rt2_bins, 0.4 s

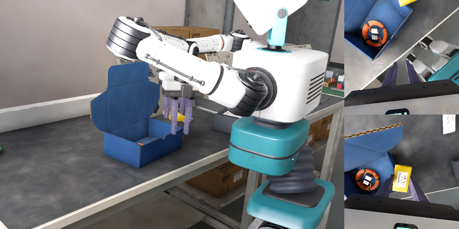R 446 -69 920, 0 0 -100, -53 -85 0, 54. L 300 118 942, 0 0 -100, -67 -74 0, 30. Base. Camera -281 1076 1350, 52 -80 -30, -83 -56 7

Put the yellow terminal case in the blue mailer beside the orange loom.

0 141 162 128 128 128 185 169 128 128 128 128 128 128 195 128 128 128
